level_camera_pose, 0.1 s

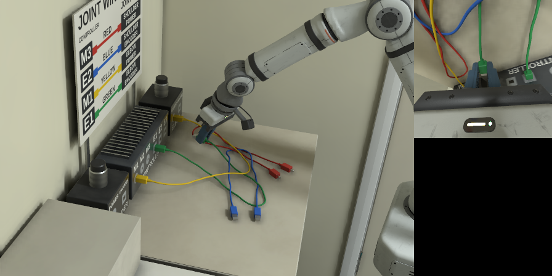R 41 811 1397, -34 91 25, -61 -1 -80, 15. Camera 868, 3 50 86, 100 -6 0
R510703599466591525439499420015

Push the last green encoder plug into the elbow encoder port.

R511696609463591521449499414000
